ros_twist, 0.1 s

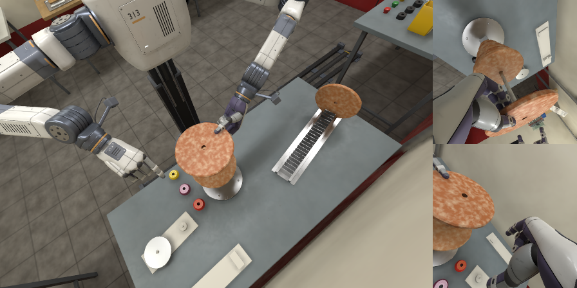R 468 -275 1125, 13 6 -99, 90 41 14, 60, tips 15 -5 124, 15 98 125, 6 43 74, -10 41 66, -21 39 59. L 488 -36 1080, 17 -98 10, -4 10 99, 8, tips 13 -25 127, 22 -47 119, 5 -48 116, -10 -38 59, -21 -38 54. Base. Camera 797 -174 1634, -45 17 -87, 59 80 -15

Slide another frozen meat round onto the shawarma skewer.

right_twist: {linear: {x: 0.000, y: 0.000, z: 0.000}, angular: {x: 0.00, y: 0.00, z: 0.00}}
right_gripper: {position: 0.060}
right_thumb: {thumb_x: 0.000, thumb_y: 0.000, thumb_z: 0.000}
right_index: {index_x: 0.000, index_y: 0.000, index_z: 0.000}
right_middle: {middle_x: 0.000, middle_y: 0.000, middle_z: 0.000}
right_ring: {ring_x: 0.000, ring_y: 0.000, ring_z: 0.000}
right_little: {little_x: 0.000, little_y: 0.000, little_z: 0.000}
left_twist: {linear: {x: -0.003, y: 0.004, z: -0.003}, angular: {x: 0.13, y: -0.08, z: 0.00}}
left_gripper: {position: 0.000}
left_thumb: {thumb_x: 0.000, thumb_y: 0.000, thumb_z: 0.000}
left_index: {index_x: 0.000, index_y: 0.000, index_z: 0.000}
left_middle: {middle_x: 0.000, middle_y: 0.000, middle_z: 0.000}
left_ring: {ring_x: 0.000, ring_y: 0.000, ring_z: 0.000}
left_little: {little_x: 0.000, little_y: 0.000, little_z: 0.000}
cmd_vel: {linear: {x: 0.000, y: 0.000}, angular: {z: 0.00}}
